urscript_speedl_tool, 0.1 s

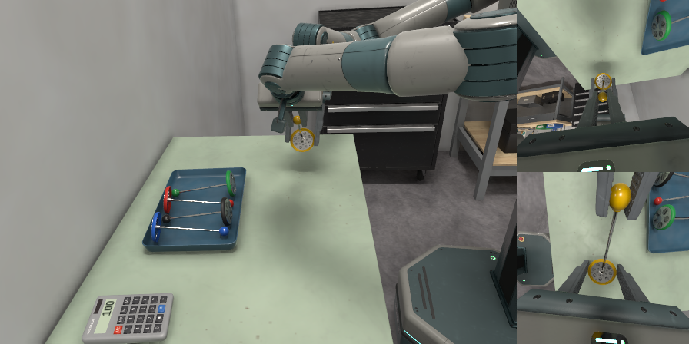R 82 510 997, -10 99 -11, -96 -7 26, 66. L 64 412 902, 14 71 69, -98 2 18, 20. Camera 609, -4 52 85, 100 7 0

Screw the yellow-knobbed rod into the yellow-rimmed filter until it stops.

speedl(in_tool([-0.002, -0.002, 0.004, 0.02, 0.00, -0.03]), a=5) # right
rq_move(143) # right
speedl(in_tool([0.004, 0.003, -0.001, 0.02, -0.03, 2.23]), a=5) # left
rq_move(255) # left
